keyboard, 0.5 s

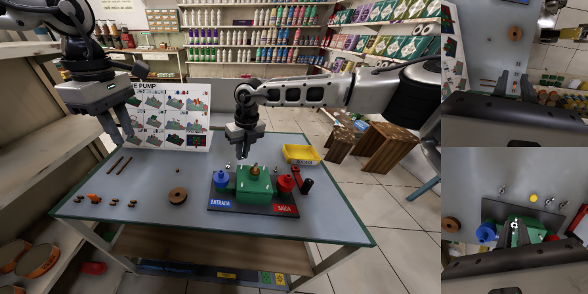R 73 330 377, 0 100 0, 94 0 35, 13. L -224 185 284, -1 100 1, -17 1 -98, 26. Base. Head -3 38. Camera 452, 0 62 79, 100 0 0

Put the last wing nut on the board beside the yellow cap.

R> d5 f80 w39 e23 x13
